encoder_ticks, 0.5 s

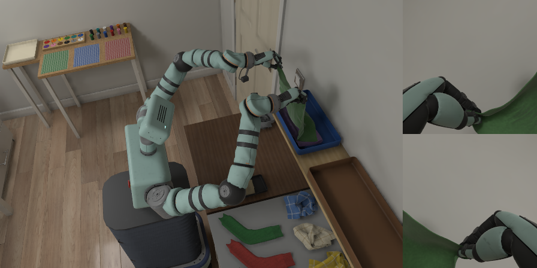R joints 124 55 -58 77 75 -82 76, 643 -126 1410, 70 9 -71, 71 0 70, 0, tips 13 35 105, 17 42 105, 4 40 106. L joints 139 53 -84 75 81 -71 84, 641 79 1406, 70 -8 -71, -71 0 -71, 0, tips 12 -35 105, 17 -42 105, 3 -38 105. Torso joints 202. Base. Camera 181 -884 2262, 8 64 -76, 97 -22 -9
3457,2676,1387,2924,2904,1120,2911,0,13,35,105,17,42,105,4,40,106,3633,2650,1092,2904,2967,1242,3000,0,12,-35,105,17,-42,105,3,-38,105,202,0,0,2048

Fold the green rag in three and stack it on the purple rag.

3454,2685,1386,2944,2939,1088,2926,0,16,59,95,16,28,99,4,32,101,3633,2659,1092,2925,2999,1217,3007,0,16,-58,95,16,-27,98,4,-31,101,202,0,0,2048
